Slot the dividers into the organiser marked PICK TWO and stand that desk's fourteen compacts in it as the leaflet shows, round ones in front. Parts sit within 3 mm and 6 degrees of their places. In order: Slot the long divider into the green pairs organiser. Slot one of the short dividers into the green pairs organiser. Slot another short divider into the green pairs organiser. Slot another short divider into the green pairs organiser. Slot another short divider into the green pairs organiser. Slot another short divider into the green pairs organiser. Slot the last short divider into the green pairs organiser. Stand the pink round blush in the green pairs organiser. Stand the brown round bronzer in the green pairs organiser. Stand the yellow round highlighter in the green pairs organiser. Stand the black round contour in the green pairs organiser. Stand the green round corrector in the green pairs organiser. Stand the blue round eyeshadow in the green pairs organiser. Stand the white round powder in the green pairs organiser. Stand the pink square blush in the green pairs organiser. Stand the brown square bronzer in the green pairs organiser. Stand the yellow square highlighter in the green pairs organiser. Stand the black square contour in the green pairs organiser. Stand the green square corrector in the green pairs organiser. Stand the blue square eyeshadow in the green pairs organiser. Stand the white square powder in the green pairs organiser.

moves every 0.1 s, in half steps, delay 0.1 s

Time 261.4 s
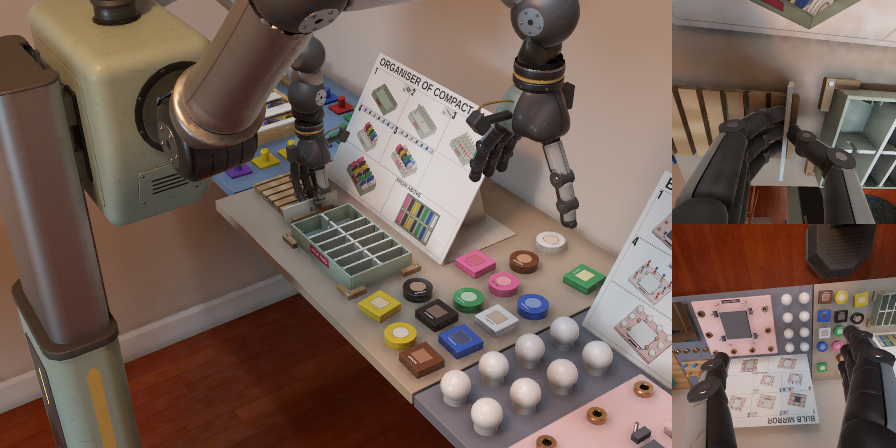C534 R558651494499600500447499585126t500425645i523574647m500574647r477574647e490570460 L482747650502600497554497416000t500511644i523494646m500494646r477494646e430632685

L498500499
L498500499
hold
hold
L498484499
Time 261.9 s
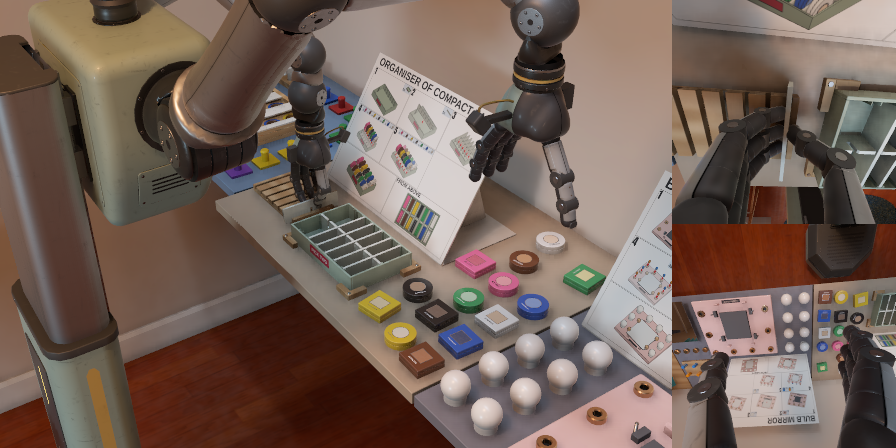C534 R558651494499600500447500585126t500425645i523574647m500574647r477574647e490570460 L482747650502600497554497416000t500511644i523494646m500494646r477494646e430632685

L498466499
L499444497
L498434496
L499448494501500503500
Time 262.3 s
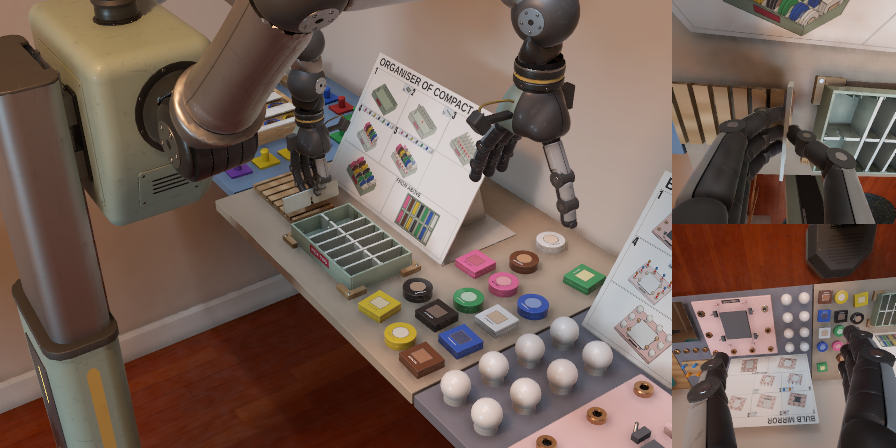C534 R558651494499600500447499585126t500425645i523574647m500574647r477574647e490570460 L483739649503600497554496416000t500511644i523494646m500494646r477494646e428629686

L505470489
L510486476501500506500
L518492464504500509500
L529496443505500515500
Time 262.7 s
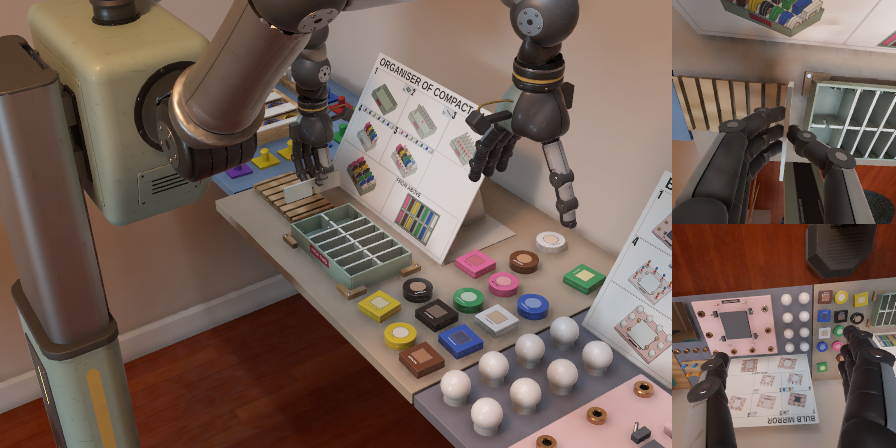C534 R558651494499600500447500585126t500425645i523574647m500574647r477574647e490570460 L484733645499600498554499416000t500511644i523494646m500494646r477494646e431624684

L538500427507500516500e599496432
L533502431506502513500
L523502451505502510500
L511504474501500506500
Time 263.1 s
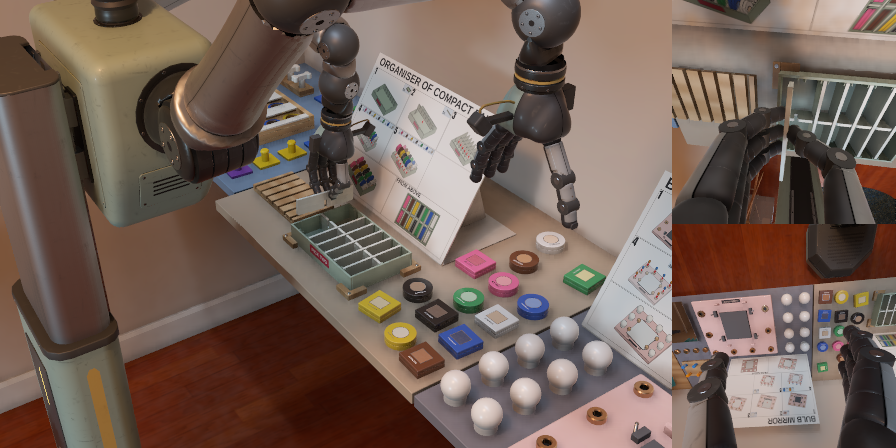C534 R559652494499600500447499585126t500425645i523574647m500574647r477574647e490570460 L492733632489599503553508416000t500511644i523494646m500494646r477494646e449624672

L501506491
L498506499
L497504501
L498502499
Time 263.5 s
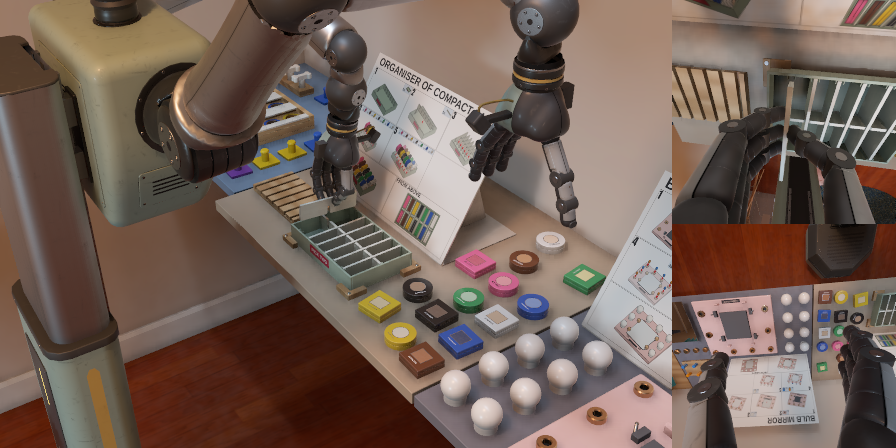C534 R558651494499600500447500584126t500425645i523574647m500574647r477574647e490570460 L493735629487599503553509416000t500511644i523494646m500494646r477494646e453625668

hold
hold
L497500501
hold
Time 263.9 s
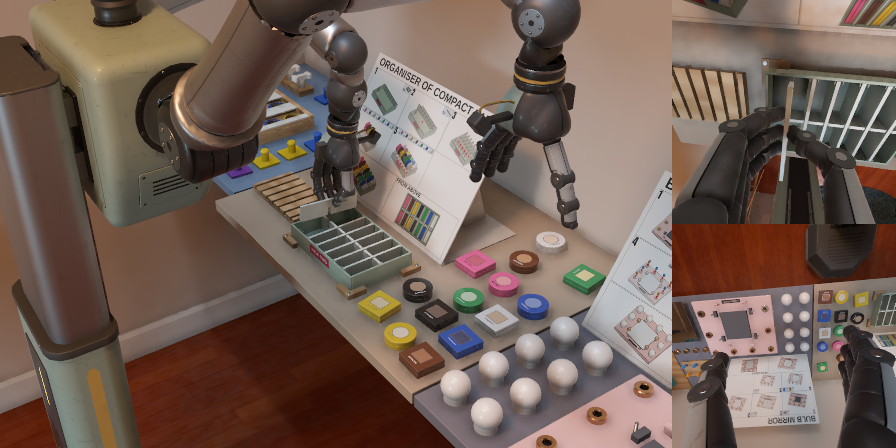C534 R558651494499600500447499585126t500425645i523574647m500574647r477574647e490570460 L493735629487599503553509416000t500511644i523494646m500494646r477494646e453626668

hold
hold
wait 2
L498502503502500501500
L497506505
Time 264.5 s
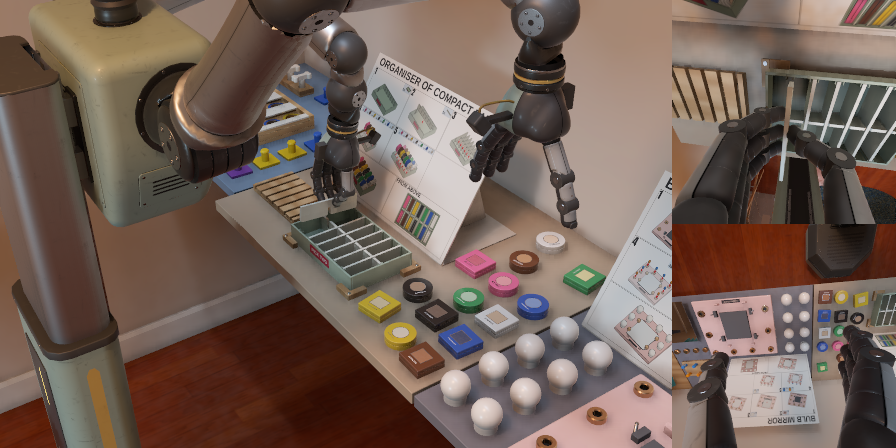C534 R558651494499600500447499585126t500425645i523574647m500574647r477574647e490570460 L493735629487599503553509416000t500511644i523494646m500494646r477494646e453626668

L497508505502502501500
L498508503
L497508501
L497510501
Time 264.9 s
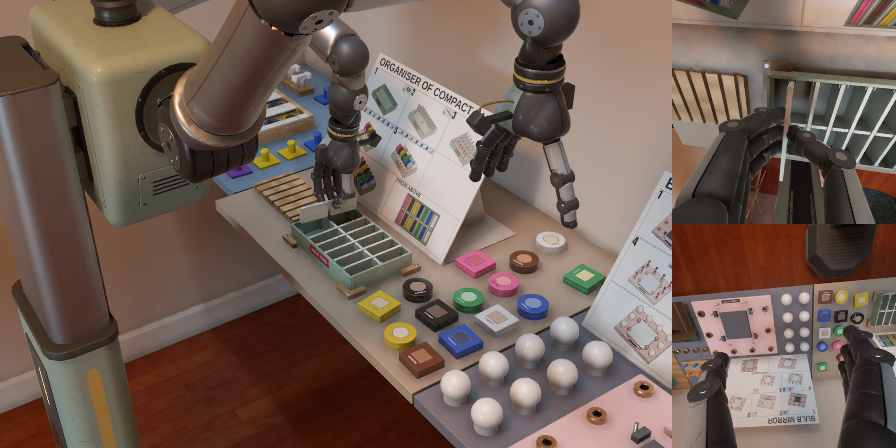C534 R558651494499600500447499585126t500425645i523574647m500574647r477574647e490570460 L493737630486599504552511415000t500511644i523494646m500494646r477494646e454627667

L497508501
L497506501
L499502502
L501500503
